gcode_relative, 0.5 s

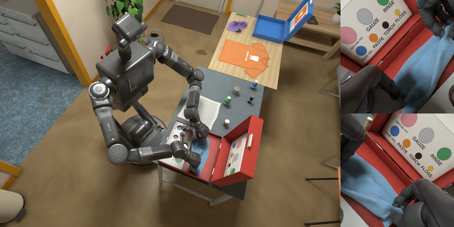R 573 -89 820, 0 1 -100, 86 50 0, 0, tips 16 41 122, 20 56 125, 4 56 125, -13 52 122, -28 54 109. L 520 74 802, 1 0 -100, -100 -4 -1, 0, tips 15 -38 125, 21 -51 126, 4 -48 126, -13 -47 121, -28 -49 110. Base. Camera 657 -475 1949, -30 43 -85, 78 62 3

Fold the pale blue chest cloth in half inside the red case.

T2 G91 G1 X3.6 Y0.7 Z12.9 A0.0 B0.5 C0.0 S0.6
